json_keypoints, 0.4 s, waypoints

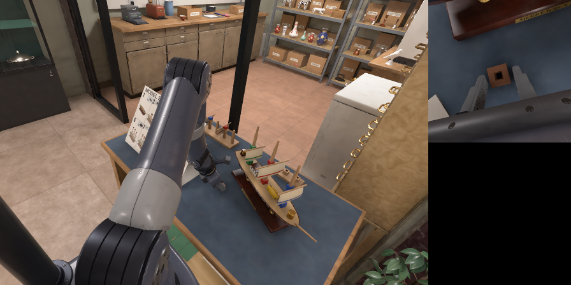R 533 199 780, 45 -19 -87, -38 -93 0, 42. Base. Camera 20 -192 1506, 59 52 -62, 70 -71 8
{"arm": {"points": [478.6, 221.4, 884.5, 544.3, 228.0, 779.5, 520.8, 170.1, 779.7]}, "base": [0.0, 0.0, 0.000]}

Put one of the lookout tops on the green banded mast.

{"arm": {"points": [478.8, 221.4, 884.6, 536.4, 208.3, 779.7, 528.8, 189.8, 779.8]}, "base": [0.1, 0.0, 0.000]}
